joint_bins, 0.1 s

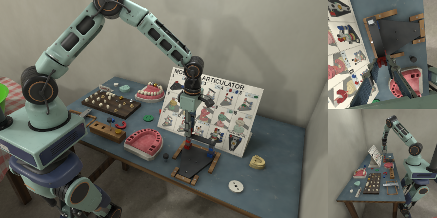R joints 33 44 -31 94 28 50 14, 337 -436 950, 0 -1 -100, -100 -1 0, 23. Torso joints 415. Base. Camera -412 -714 1586, 73 39 -56, 48 -88 1

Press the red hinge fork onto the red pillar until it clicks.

128 129 128 128 128 128 128 25 128 128 128 128
